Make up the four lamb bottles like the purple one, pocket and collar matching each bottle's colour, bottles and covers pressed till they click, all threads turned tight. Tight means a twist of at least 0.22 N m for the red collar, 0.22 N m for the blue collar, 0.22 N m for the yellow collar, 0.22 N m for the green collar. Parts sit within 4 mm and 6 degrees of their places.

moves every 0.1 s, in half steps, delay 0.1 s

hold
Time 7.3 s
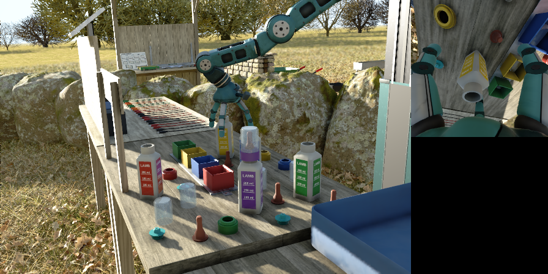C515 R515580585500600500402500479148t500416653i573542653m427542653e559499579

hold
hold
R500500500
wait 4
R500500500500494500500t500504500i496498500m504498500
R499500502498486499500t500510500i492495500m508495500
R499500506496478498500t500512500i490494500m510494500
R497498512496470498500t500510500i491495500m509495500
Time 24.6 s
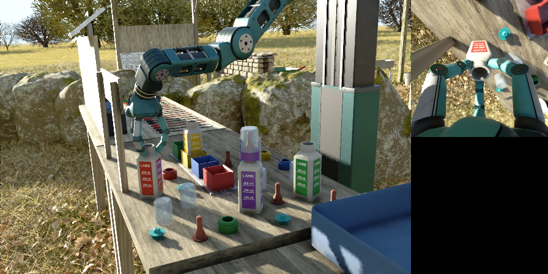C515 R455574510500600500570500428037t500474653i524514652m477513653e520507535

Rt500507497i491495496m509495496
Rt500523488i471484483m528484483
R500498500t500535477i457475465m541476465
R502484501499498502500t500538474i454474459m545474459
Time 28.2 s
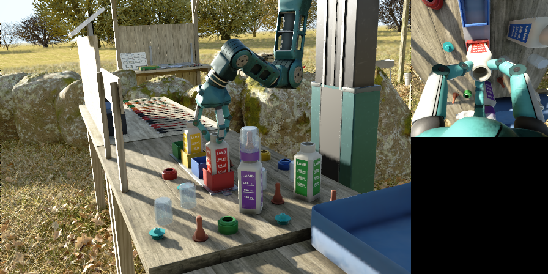C515 R503572522503600504597498477030t500478651i521512652m480512652e562534562

R501528498
R501534498
R501536498i457475462m544475460
hold
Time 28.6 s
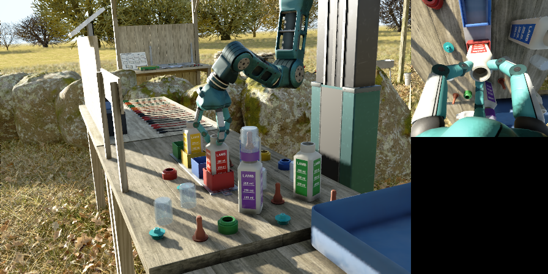C515 R503573522502600503597499477030t500478651i521512651m480512651e562533562

R501526498
R501516498
R501506498
R501496498
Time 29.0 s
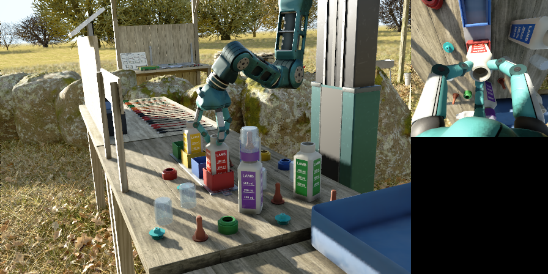C515 R503573522502600503597498477030t500478651i521512651m480512651e562534562

hold
hold
R501498498t500529483i464479474m536479473
R501500498t500511496i486492494m514492494
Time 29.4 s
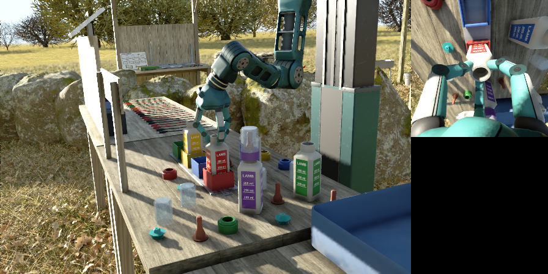C515 R503573522503600504597498477030t500478651i521512651m480512652e562534562

R501504498t500499500i500500501m500500501
Rt500499500i501501500m499501500
R500488500t500499500i501501500
R500468500501498498500t500499499i501501499m498501499
R514450493500492500500t500495500i504502500m494503500
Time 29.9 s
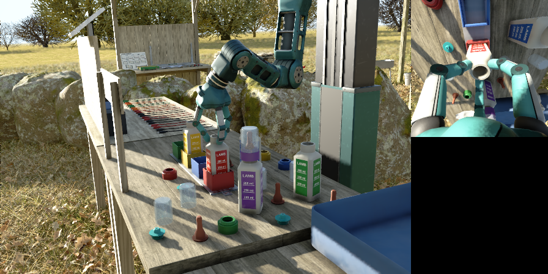C515 R503571522503600504597498477036t500475652i524514652m478513652e562534562

R534444487499482502500t500486500i510506500m489506500
R565452476499474502500t500487501i509505501m490506501
R589464467498468499500m493504500
R597478462498468499500
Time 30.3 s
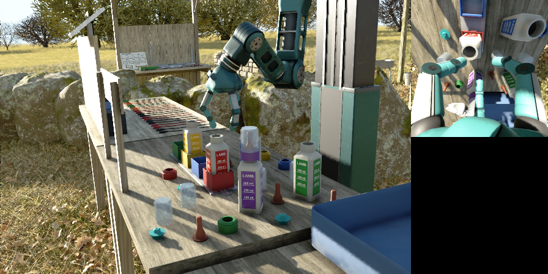C515 R513560518501600504600499492058t500462652i532519652m468518652e563534561

R599488458498468499500
R599496458498470499500
R597502457498470499500
R600508456498470499500
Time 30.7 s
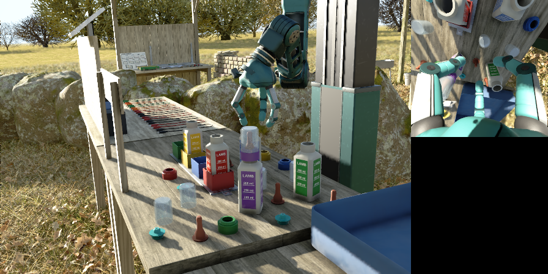C515 R535558509500600503599500516061t500461652i533519652m466520652e569534564

R599512458499470497500
R596520459497470497500
R589528462496472498500
R562534473496478498500
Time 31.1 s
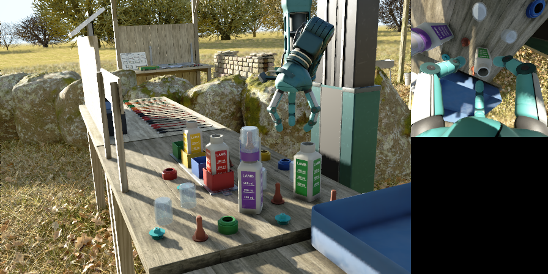C515 R556561500500600501592500538061t500461652i533519652m466520652e571534564

R535534485496484498500
R515522496
R503508499
hold
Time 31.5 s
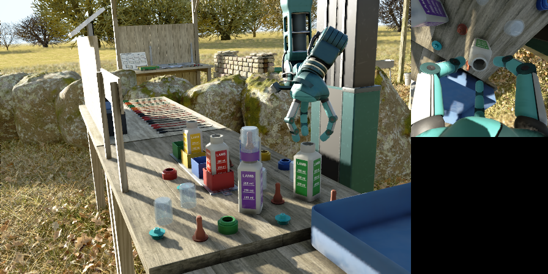C515 R563566497500600500588500547061t500461652i533519652m466520652e572535565

hold
R503510499t500502500i498499500m502499500
R502520501t500505500i496498500m504498500
R499524502
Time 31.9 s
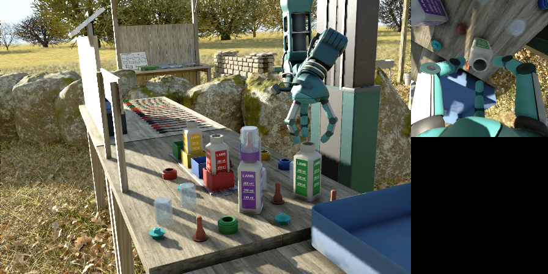C515 R563568496500600500588500547059t500462652i533519652m467519652e572535566

R500526500t500504500i496498500m504498500
R500524500t500504500i496498500m504498500
R500518500t500504500i496498500m504498500
R500512500t500504500i496498500m504498500
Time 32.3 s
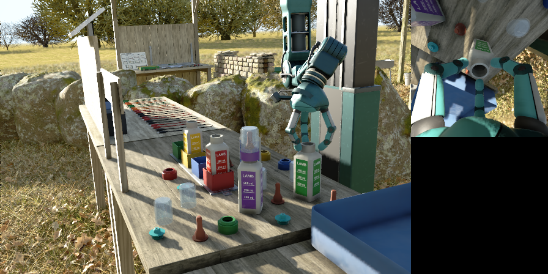C515 R563573497500600500588500547048t500468652i528516652m472516652e572535568

R500506500t500504500i496498500m504498500
R500502500t500504500i496498500m504498500
Rt500504500i496498500m504498500
Rt500504500i496498500m504498500
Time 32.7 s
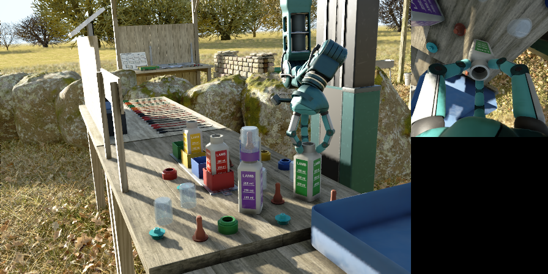C515 R563574497500600500588500547038t500473652i524514652m476514652e572535568

R500500500t500504500i501500500m504498500
Rt500499500m504498500
R500498500t500501499i498499499m501500499
R500482500t500516493i480488490m518490490
R496462500t500526488i469482482m528484482
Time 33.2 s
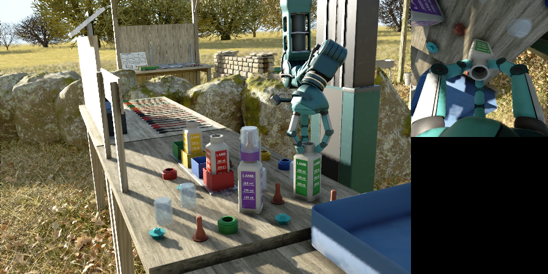C515 R563574497500600500588500547035t500474653i523514652m479512652e572535568

R482436501502498501500t500522490i473485485m524486486
R464418502t500525488i470482481m528483482
R444416504t500528484i466480476m532481477
R430424506t500532481i462478471m536479472
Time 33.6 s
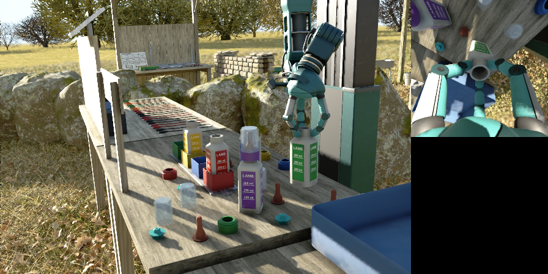C515 R560561497500600500588500548030t500476652i521512652m481511651e572534563

R418434508500502500500t500535478i459476466m539477467
R411444509t500538475i456475460m542475461
R406452509500502500500
R404456510500504500500t500537475
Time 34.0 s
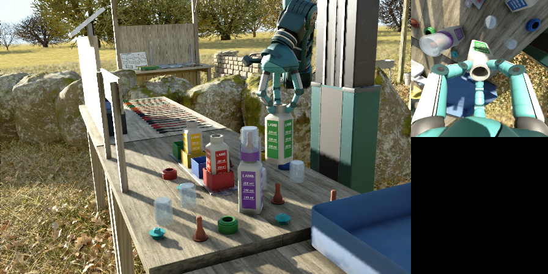C515 R542546499500600500588500547029t500477651i521512651m481511651e568533555

R403460512502504501500m542475462
R402466514501506503500
R401468516499508502500
R401470518500508500500
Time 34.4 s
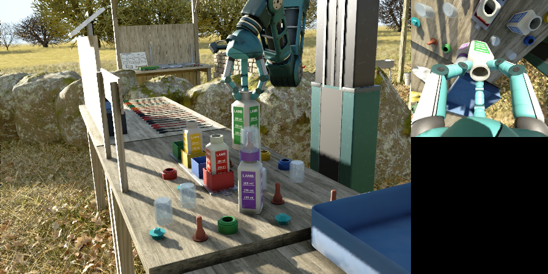C515 R520537501500600500590499544029t500477651i521512651m481511651e557530546

R401474518500508500500
R400476520499512502500
R400476524499514502500
R399478526499516502500
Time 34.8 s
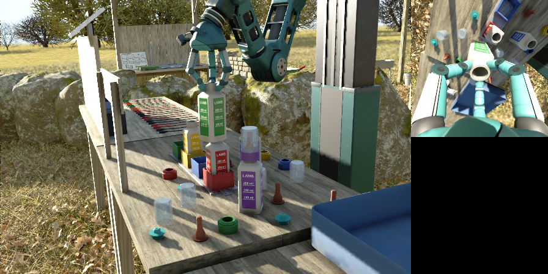C515 R498532505501600500593499537029t500477651i521512651m481511651e543524542

R400480528501520503500
R404480535501524503500
R406480540499528502500
R411484544500532500500
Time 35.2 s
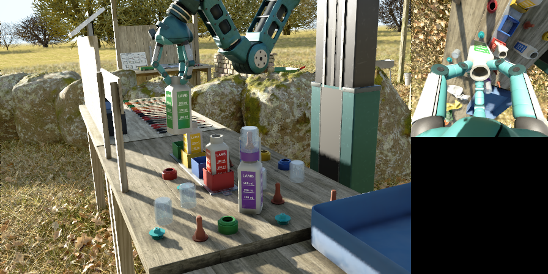C515 R476527512501600500597499523029t500477651i521512651m481511651e530518542

R420488548500534500500
R430490550501536503500
R443494550501536503500
R454498550501536503500
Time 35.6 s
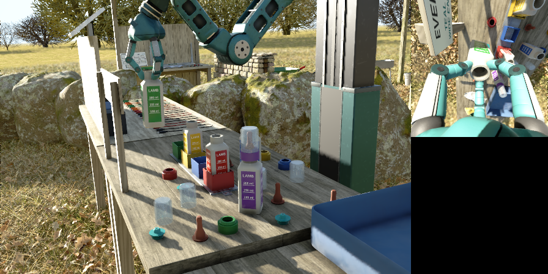C515 R460524521501600500600499501029t500477651i521512651m481511651e519511545

R464500552499536502500
R472504553500536500500
R479506554502538501500
R482510556502536501500
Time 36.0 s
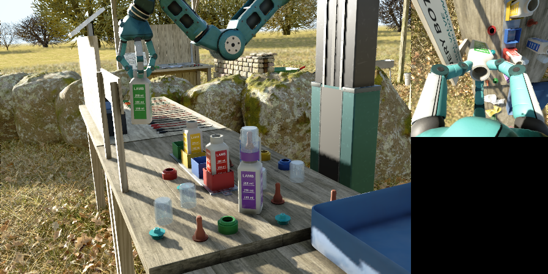C515 R450524534501600500595499470029t500477651i521512651m481511651e514508548

R490514557500536500500
R499516558500536500500
R505520563502536501500
R511524566502536501500
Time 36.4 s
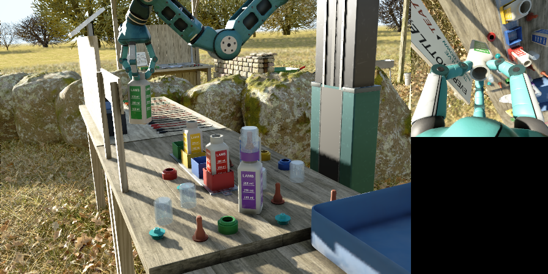C515 R447527547501600500583499444029t500477651i521512651m481511651e513508553

R519528567500536500500
R524532569500536500500
R531536575500536500500
R536540577500536500500
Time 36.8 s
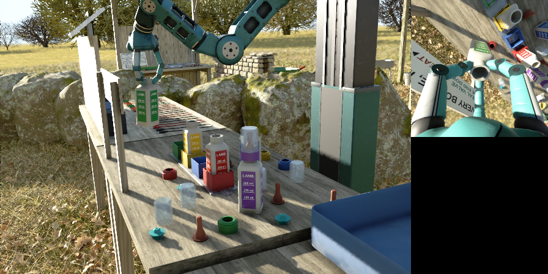C515 R451534562500600500564500423029t500477651i521512651m481511651e516513560

R542544579503536499500
R546546579503534499500
R549548578500534500500
R552550575500534500500
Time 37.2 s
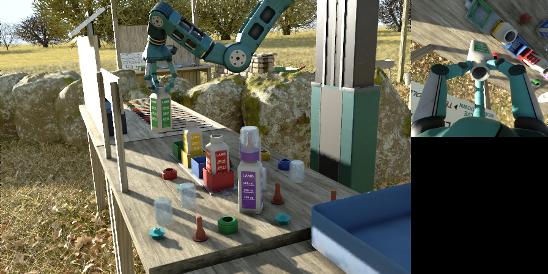C515 R460543579500600500541500409029t500477651i521512651m481511651e523520568

R553548573501532498500
R550546565501530498500
R536536546502524501500
R521522527502516501500
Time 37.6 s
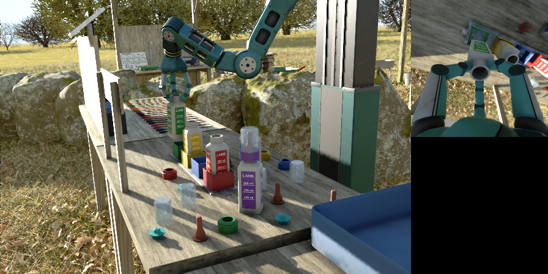C515 R471554595500600499517499401029t500477651i521512651m481511651e533526574

R510510511
R504504502501502498500
hold
hold
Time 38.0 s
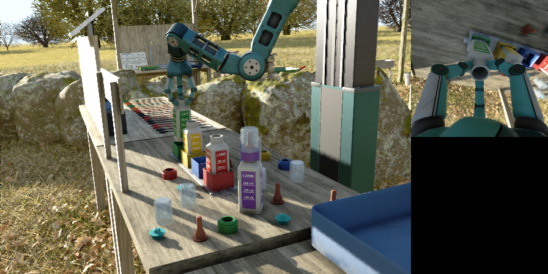C515 R474557599500600500510500400029t500477651i521512651m481511651e536527576

R497500501498500499500
R497500501495500496500
R497500501495500496500
R495504502495500496500
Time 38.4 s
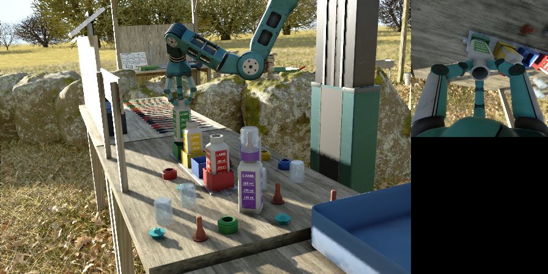C515 R474557599502600499509498400029t500477651i521512651m481511651e535526576

R497510501
R500516500
R501524498
R500530500
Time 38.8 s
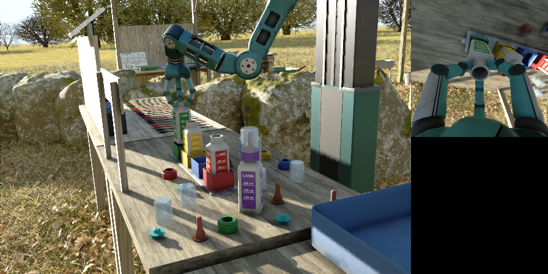C515 R474559599504600496509496401029t500477651i521512651m481511651e534526577

R500538500
R500542500
R500540500
R500538500
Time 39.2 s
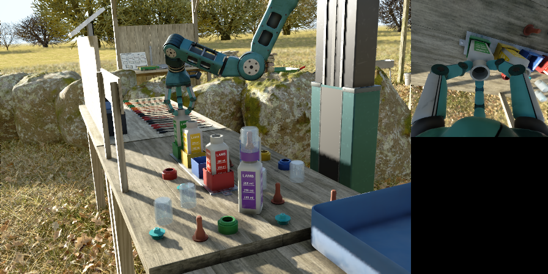C515 R474568599504600496509496401029t500477651i521512651m481511651e536527576

R500532500
R503526499
R503530499
R500534500
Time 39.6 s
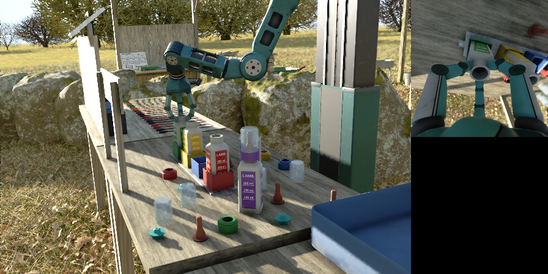C515 R473573599503600497510496401029t500477651i520512651m481511651e537527576

R500536500
hold
R500526500
R500516500
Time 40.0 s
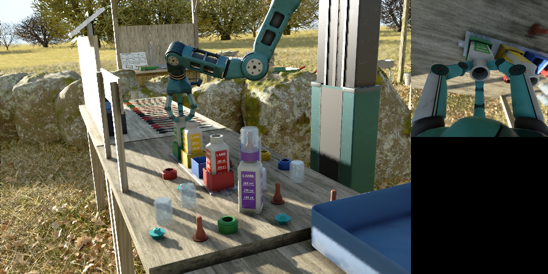C515 R474573599502600496510496401029t500477651i521512650m481511651e537527576

R498504499
R498496499
R499494497
hold
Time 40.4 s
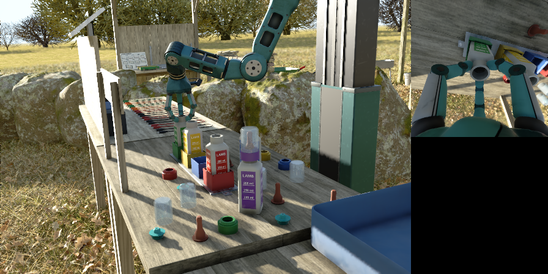C515 R474573599504600496509496401029t500477651i521512651m481511651e538528576

hold
R498498499t500520490i474485485m525486485
R498500499t500499500i499500500m501500500
R498504499i501500500m499500500
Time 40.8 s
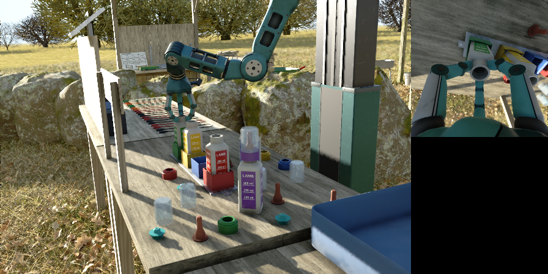C515 R474573599503600497510496401029t500477651i521512651m481511651e538528576

Rt500499500i501501500m499501500
R499490502t500499500i501500500m499501500
R500470500t500498500i501501500m498501500
R500456491500492500500t500491500i507504500m491505500
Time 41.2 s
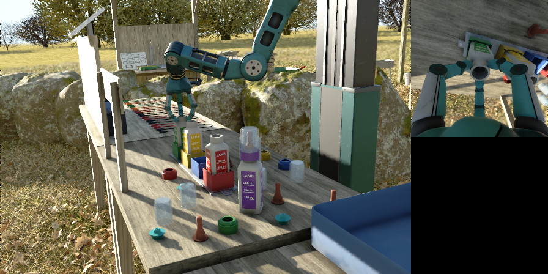C515 R474572599503600497510496401035t500474652i523513652m479512652e537528576

R501454478500484500500i509505500
R501460457500474500500t500493501i507504501m492504501
R502470440502468501500
R503482429502466501500
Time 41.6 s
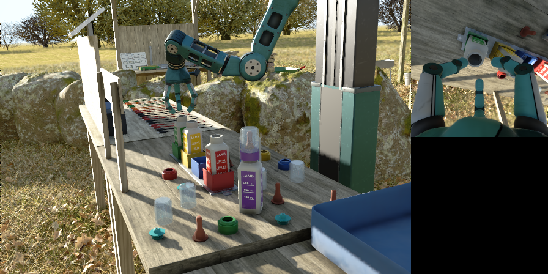C515 R473563594503600497521496402053t500466652i531518652m471517652e537527574

R502492426500464500500t500499500
R502500425500464500500
R503508423500464500500
R503514423499464502500
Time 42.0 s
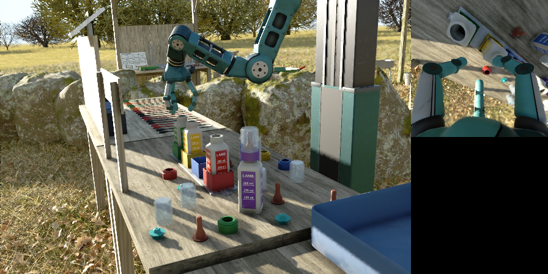C515 R474560578503600499547498412056t500464652i532518653m469518652e540529569

R504518421499466502500
R504522421497466501500
R504524421497464501500
R504528425500464500500
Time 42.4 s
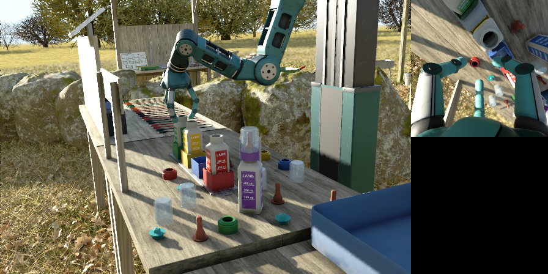C515 R475564561503600500569498427056t500464652i532518653m469518652e544530564

R504532425500466500500
R503534427499466502500
R504536430497464501500
R505538433497464501500
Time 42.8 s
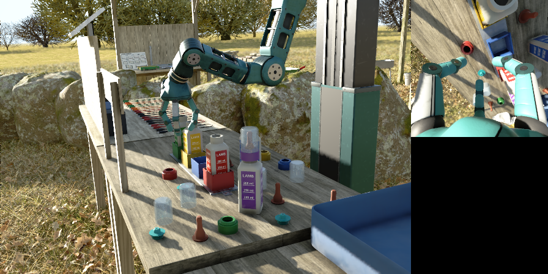C515 R475571544502600501586499448056t500464652i532518653m469518652e547531561

R504540436499464502500
R504544441499464502500
R504546445497466501500
R504550451497466501500
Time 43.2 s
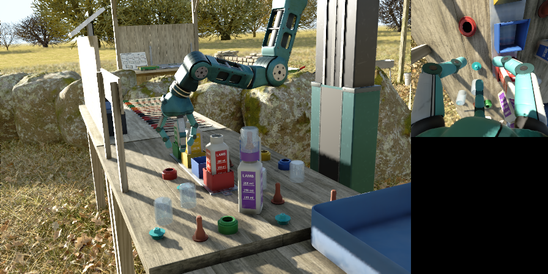C515 R476580530501600502597499474056t500464652i532518653m469518652e549531558

R502552455497464501500
R502554460497466501500
R503552469497470501500
R503544479497476501500
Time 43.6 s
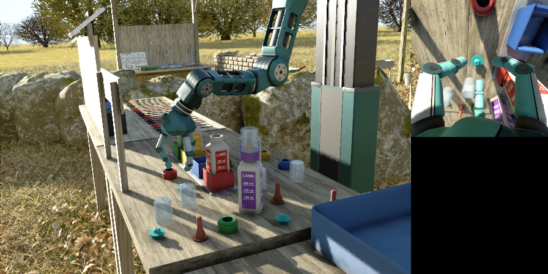C515 R477592520501600501600499501056t500464652i532518653m469518652e549530556

R500532489499482502500
R500516496
R500504500
hold
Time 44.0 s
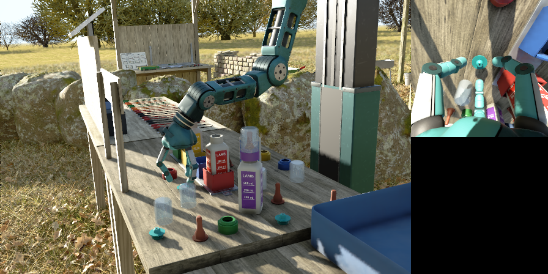C515 R477599517500600501599500514056t500464652i532518653m469518652e548530556

hold
R500518500t500503500i497498499m502499500
R500534500t500505500i495497499m504498500
R500534500i495497500
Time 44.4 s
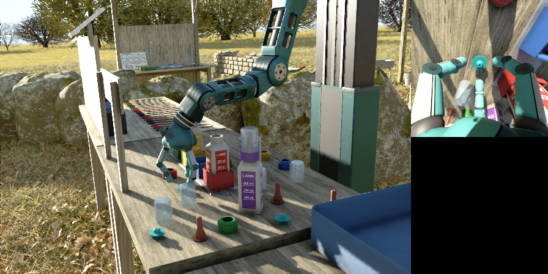C515 R477600517500600500599500514055t500464652i532518653m469518652e548530556

R502524501t500505500i496498500m504498500
R502512501t500505500i496498500m504498500
R500504500t500505500i496498500m504498500
Rt500505500i496498500m504498500
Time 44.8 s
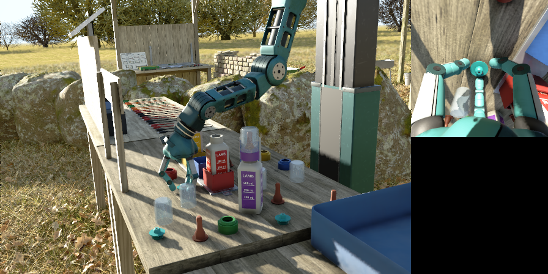C515 R478606517500600501599500514043t500471652i526515652m474515652e547529555

Rt500505500i496498500m504498500
Rt500505500i496498500m504498500
Rt500502500i499499500m504498500
Rt500503499i496498498m504498498
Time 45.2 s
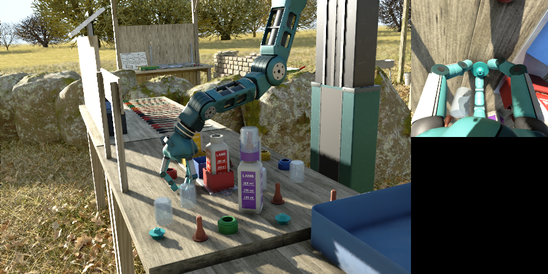C515 R477606517500600500599500514033t500477653i523513653m478513653e547529555

Rt500507496i490494495m510495495
Rt500512495i484491493m515492493
Ri485491493m515492493
R500498500
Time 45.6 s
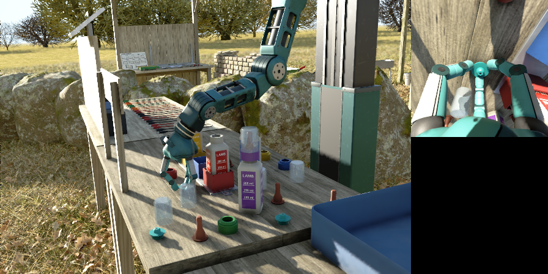C515 R477606517500600500599500514031t500478652i521512652m479512652e547529555

R500496500
R500496500
R500496500
R500488500
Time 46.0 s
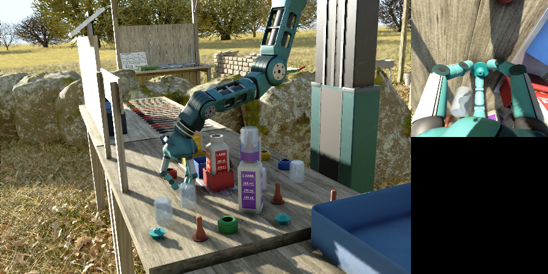C515 R477605517500600500599500514031t500478652i521512652m479512652e547529555

R500482500
R502488501
hold
hold
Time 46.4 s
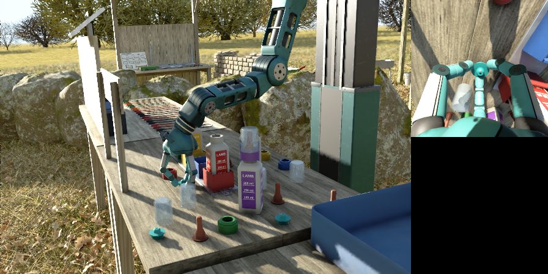C515 R478603517500600500599500514031t500478652i521512652m479512652e548530556

hold
R498508499
R498516499
R499516502
R500512500
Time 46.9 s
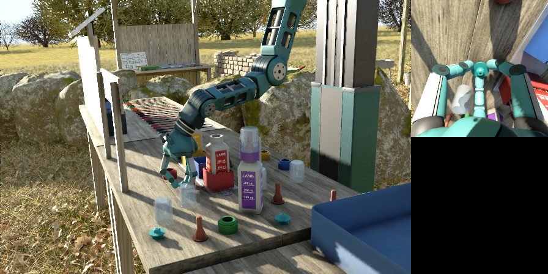C515 R477605517500600501599500514031t500478652i521512652m479512652e547530555

R500506500
hold
hold
R500498500t500505498i492496497m508496497
Rt500499500i499500500m501500500
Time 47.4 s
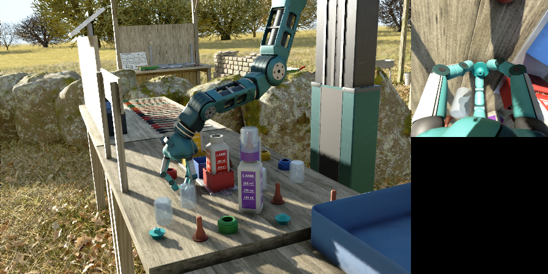C515 R477606517500600500599500514031t500478652i521512652m479512652e547529555

R500498500i501500500m499500500
R500494500t500499500i501501500m499501500
R500486500t500498500i502501500m498501500
R502476501t500497500i502501500m498501500
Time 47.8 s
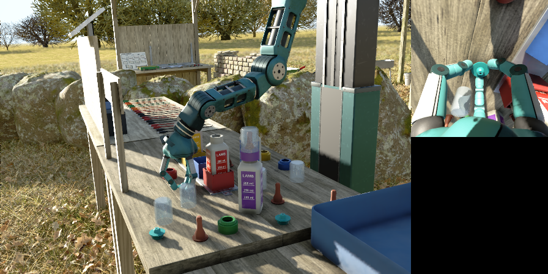C515 R477605517500600500599500514035t500476652i523513652m477513652e547529555

R502470501t500491500i507504500m493504500
R500470500i505503500m494503500
R500482500t500494500
hold
